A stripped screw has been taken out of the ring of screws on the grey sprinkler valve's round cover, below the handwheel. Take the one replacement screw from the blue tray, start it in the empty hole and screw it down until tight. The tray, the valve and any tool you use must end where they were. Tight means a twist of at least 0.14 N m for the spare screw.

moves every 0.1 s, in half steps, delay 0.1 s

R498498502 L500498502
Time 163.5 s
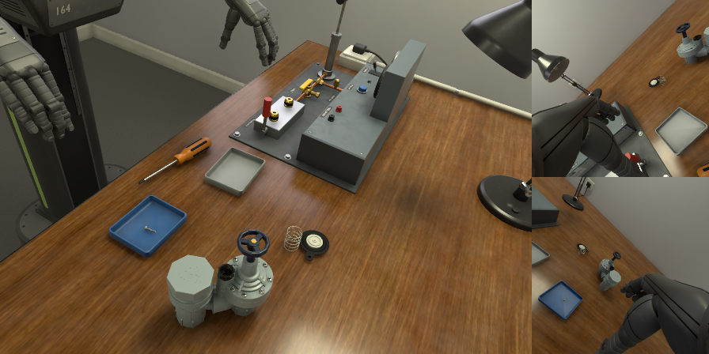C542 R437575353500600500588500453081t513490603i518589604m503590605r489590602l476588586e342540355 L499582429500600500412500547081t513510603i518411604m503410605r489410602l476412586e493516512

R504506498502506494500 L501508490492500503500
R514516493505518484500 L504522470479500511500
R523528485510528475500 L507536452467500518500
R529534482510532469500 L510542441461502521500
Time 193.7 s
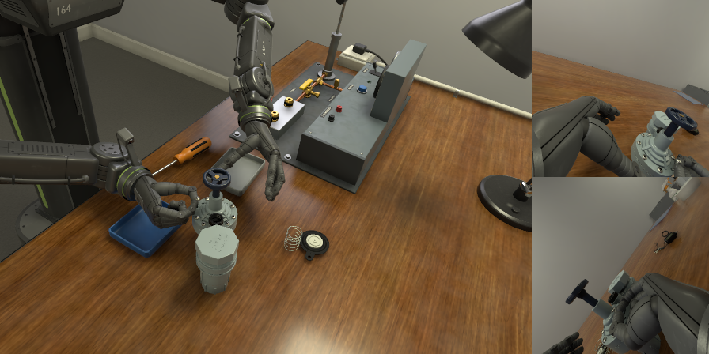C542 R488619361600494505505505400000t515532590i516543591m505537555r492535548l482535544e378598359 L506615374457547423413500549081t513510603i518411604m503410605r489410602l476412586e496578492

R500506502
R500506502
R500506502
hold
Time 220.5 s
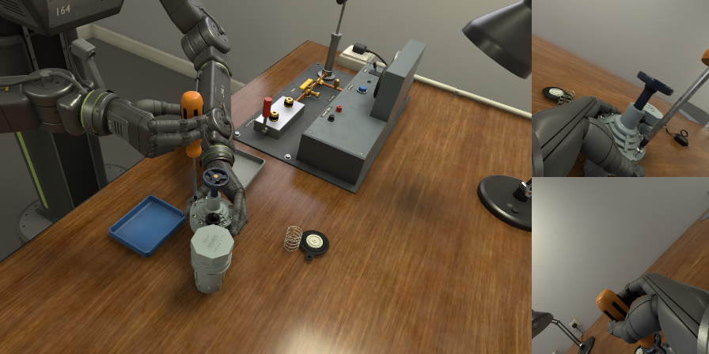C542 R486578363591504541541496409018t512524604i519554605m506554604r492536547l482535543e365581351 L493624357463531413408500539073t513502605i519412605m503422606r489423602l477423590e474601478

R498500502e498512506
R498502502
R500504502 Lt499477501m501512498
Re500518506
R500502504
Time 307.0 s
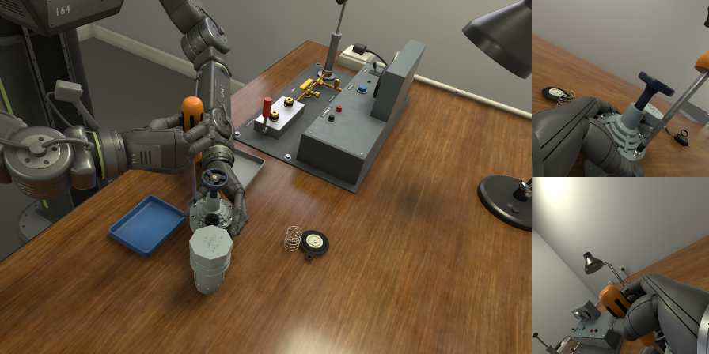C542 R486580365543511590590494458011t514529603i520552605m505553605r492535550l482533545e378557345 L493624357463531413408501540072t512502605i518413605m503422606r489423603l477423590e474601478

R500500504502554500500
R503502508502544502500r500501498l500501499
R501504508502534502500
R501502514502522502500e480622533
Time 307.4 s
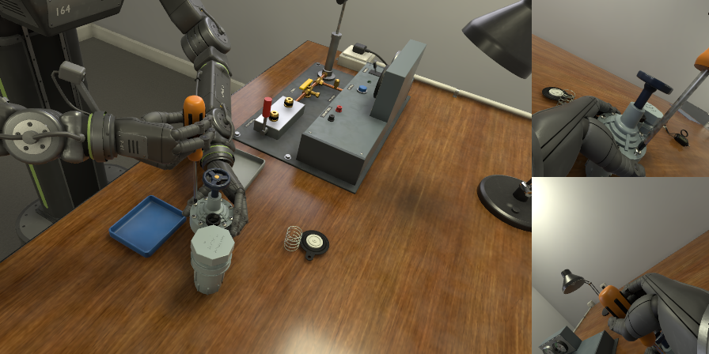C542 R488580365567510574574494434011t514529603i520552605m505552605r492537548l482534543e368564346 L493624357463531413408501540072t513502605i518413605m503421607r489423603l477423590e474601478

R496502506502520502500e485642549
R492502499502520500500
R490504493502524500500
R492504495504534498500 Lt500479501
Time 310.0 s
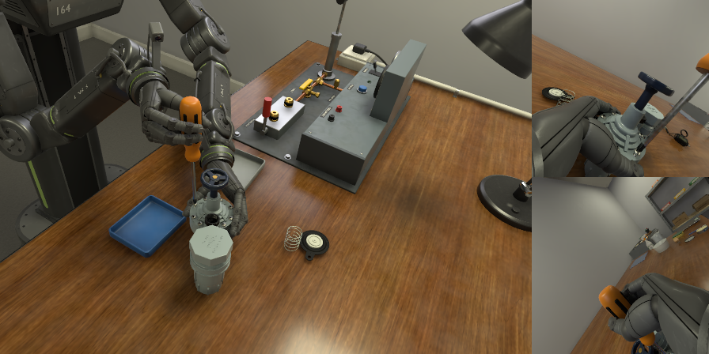C542 R488580361593509466466499406011t513529603i520551604m505552605r492537548l482535543e397626404 L493624357463531413408501540072t512501605i518413605m503421607r489423603l477423590e474601477

R500496502t500499500i500501500m500501500
Rt500499500i500501500m500501500
Rt500499500i500502500m500502500
Rt500499500
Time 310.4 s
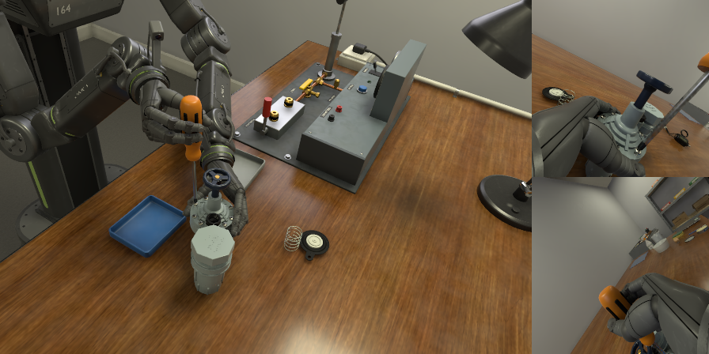C542 R488580361593509466466499406015t513527604i520553605m505554605r492537547l482535543e398626404 L493624357463531413408501539071t514501605i518413605m503422607r489423603l477423590e474601477

hold
hold
R500500500500490500500e487498481
R500500500500466500500t500498500i500501500m500501500r500500501l500499502e454492437 Lt498480501
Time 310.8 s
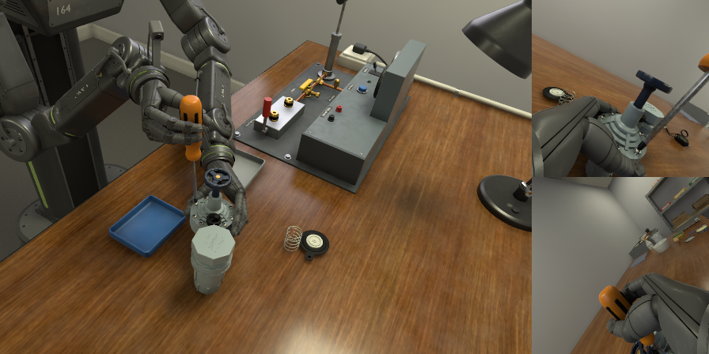C542 R488580361594508466466499406017t513526604i520555605m505555605r492537547l482535543e398626404 L493624357463531413408500539071t514501605i517413605m503422607r489423603l477423590e474601477

R498500500498442502500l501498502
R498500500496426502500e398466377
R496498502496418502500t500499500r500500501l501499502
R498496504496416502500r500497503
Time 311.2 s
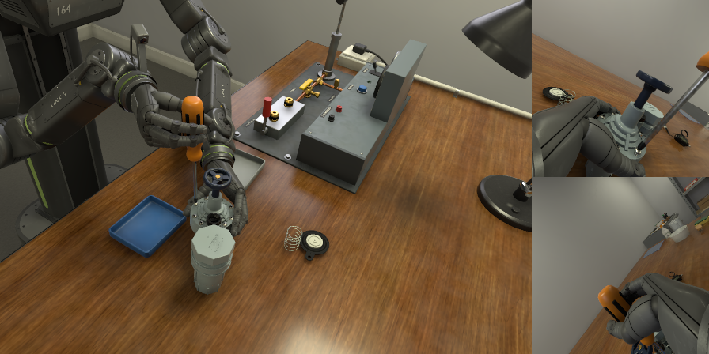C542 R488580362599509489489498401020t513524604i520556605m505556605r492537549l482533545e388624392 L493624357463531413408500539071t513501605i517413605m503422607r489423603l477423590e474601477

R496498504498416502500
R496498504498416502500t500499501i500501500r500498503l500500501e403360351
R496496502500422500500l500500501
R494496498500438500500m500501500r500500502l500500501 Lt498480501
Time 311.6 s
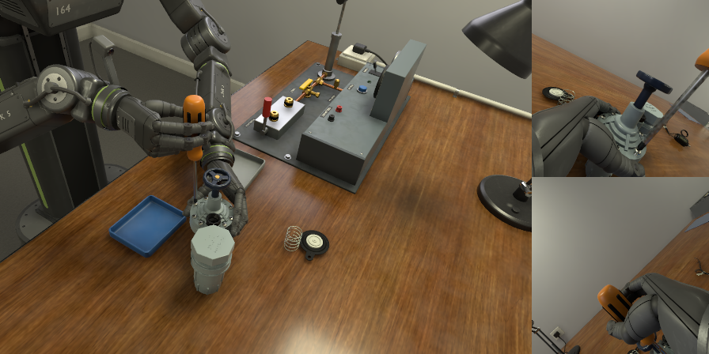C542 R488580364593510534535496406021t513523604i520556605m505556605r492534551l482533546e372610370 L493624357463531413408500539071t513501605i517413605m503422607r489423603l477423590e474601477

R492496495500454500500t500499500l500500501
R494496498500464502500r500500502l500500501
R498498500498468502500l500500501
R498498498498470500500l500500501
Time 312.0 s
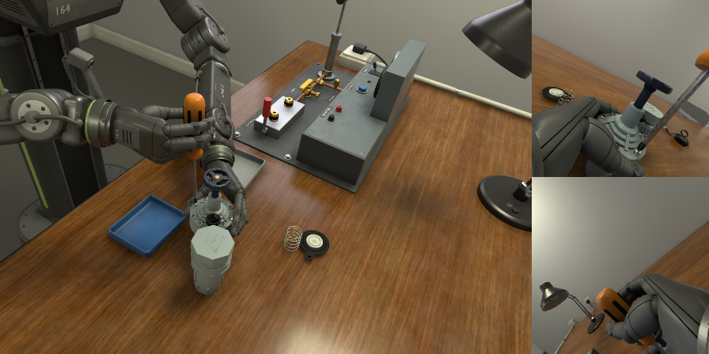C542 R487580365578510561562496422023t513522604i520557605m505557605r492534553l482533547e365588354 L493624357463531413408500539071t513501605i517413605m503422607r489423603l477423590e474601477

R496498496498472500500r500500501l500500501
R495498490500474500500l500500501
R493498490500474502500 Lt497480501
R492500495498470502500
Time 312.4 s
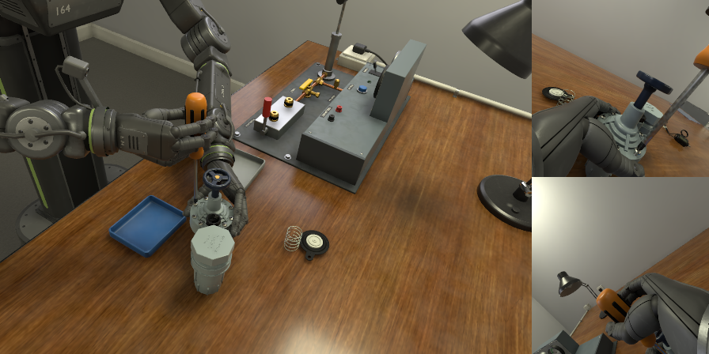C542 R488580365567510573574495433023t513522604i520557605m505557605r492534555l482533549e368567347 L493624357463531413408500539071t513501605i517413605m503422607r489423603l477423590e474601477

R496502500498468502500l501500501
R498502504496462502500
R500502504496448502500
R500500502496434504500
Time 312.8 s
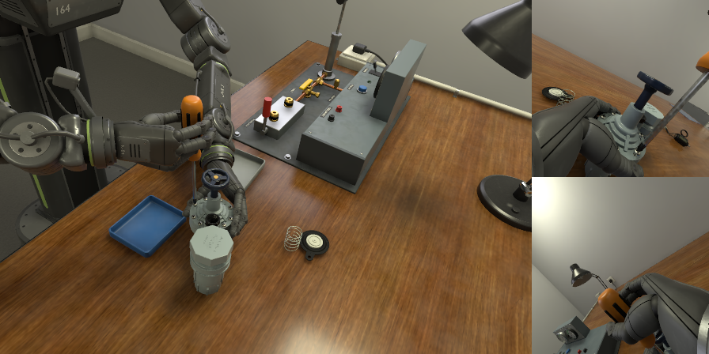C542 R486580364554510584584495446023t513522604i520557605m505557605r492534555l482533549e372558345 L493624357463531413408500539072t511501605i518413605m503422607r489423603l477423590e474601477

R500500502496422504500
R498500502496428504500
R498500504498450502500
hold
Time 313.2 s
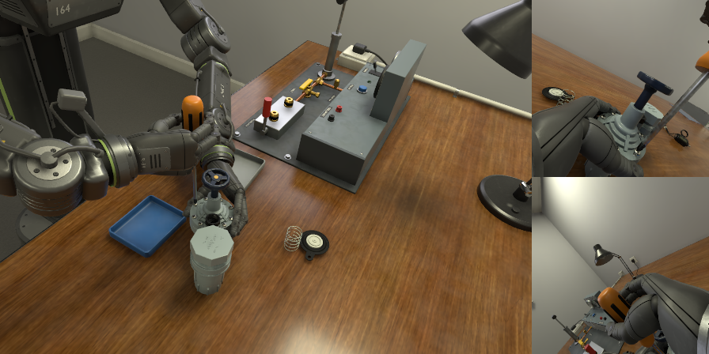C542 R485580365519512597598495482023t513522604i520557605m505557605r492534555l482533550e387555346 L493624357463531413408500539072t511501605i518413605m503421607r489423603l477423590e474601477

hold
Rt500504500i500497500m500495500
Ri500496500
Rt500502500m500495500 Lt500480501m500514498
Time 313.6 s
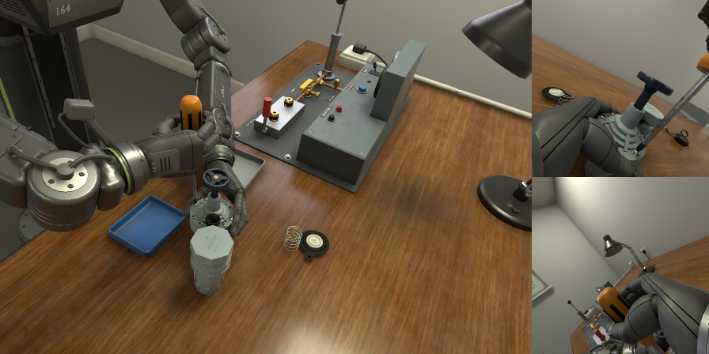C542 R485580365508513599600495493022t513522604i520556605m505557605r492534555l482533550e391555347 L493624357463531413408500539072t511501605i518413605m503421607r489423603l477423590e474601477

Rt500503499i499500500m500498499
Rt501513496i499496498m500495497r500500499l500500499
Rt502521493i498492498m500492496r500500497l500500498
Rt502523491i499490496m500490495
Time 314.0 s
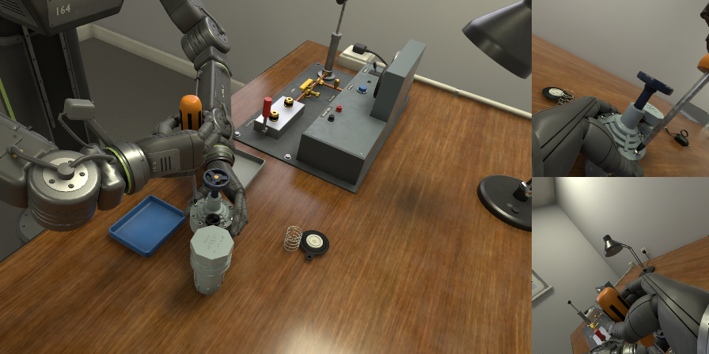C542 R485580365508513599600495493019t513523604i520555605m505554605r492534555l482533550e392555347 L493624357463531413408500539072t512501605i518413605m503422607r489423603l477423590e474601478

R500502504t502521492i499490497m499491496r500500498l501500498
R500504504500506500500i499491497r500500498l501501498
R500504504500524500500t501519493m499493498
R498502502502542500500t500519493i499493498m500494498r500501498l500500498
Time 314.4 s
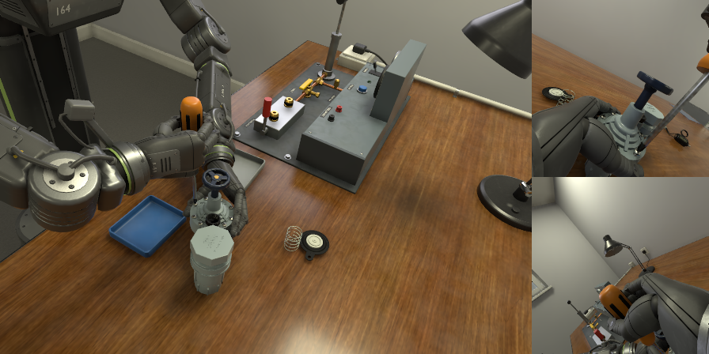C542 R485580365508513599600495492010t514528603i520551604m505550603r492535550l483533547e391555347 L493624357463531413408500539072t512501605i518413605m503422607r489423603l477423590e474601478

R498500502502554500500r500501498l500500498
R498500502502558500500
R500500504502560500500
R500500504502560500500
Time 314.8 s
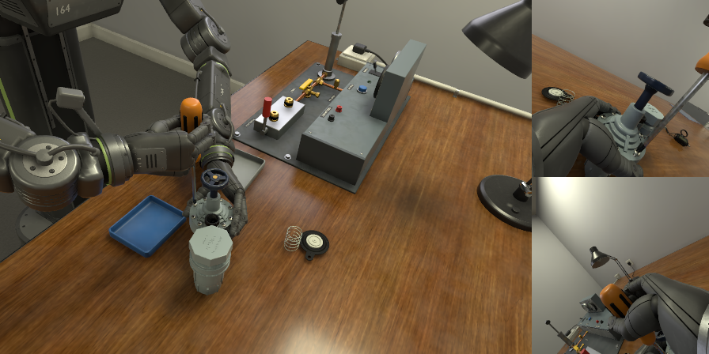C542 R486581365533512594594495468009t514529603i520551604m505549604r492536549l482533544e380556345 L493624357463531413408501540072t511501605i518413605m503421607r489423603l477423590e474601477

R498500504502556500500
R500500504502552500500 Lt501480501
R503500508502542500500t498518493i499492498r500500498l500501499
R501500510502530502500
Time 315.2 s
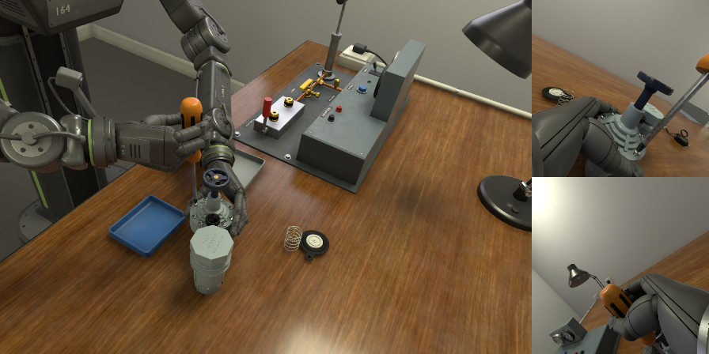C542 R487580364561510578579495439009t514529603i520551604m505549604r492536548l482533544e370561346 L493624357463531413408500540072t512501605i518413605m503422607r489423603l477423590e474601477

R503500516500520500500e484632537
R496500504502520500500e487650553
R494502496502522498500
R491502487502526498500
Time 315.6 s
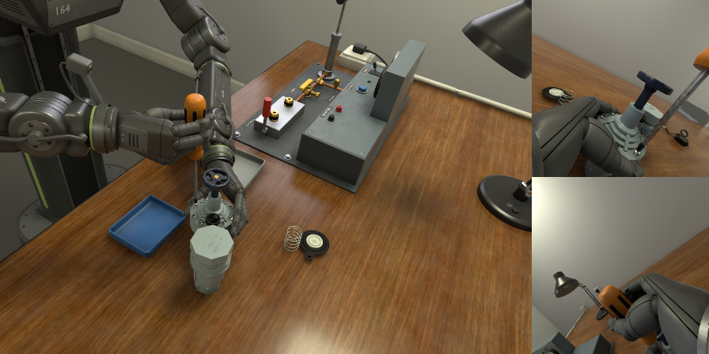C542 R488580366571512569570495429010t513528604i520551604m505549604r492536548l482534543e366580350 L493624357462531413408500540071t512501605i518413605m503422607r489423603l477423590e474601478

R495502492502536498500
R500502496504548498500
R500502496504558496500
R500500496504564496500
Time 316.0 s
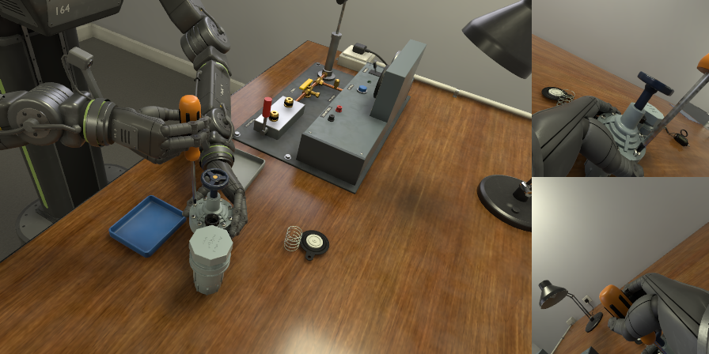C542 R487581365582512556557495418009t513528604i520551604m505549604r492536547l482534543e367601362 L493624357462531413408501540071t512501605i518413605m503422607r489423603l477423590e474601477

R500500496504564496500
R502500498504564496500 Lt502480501
R504500500504564496500e588566634
R504500502504564498500e581544611
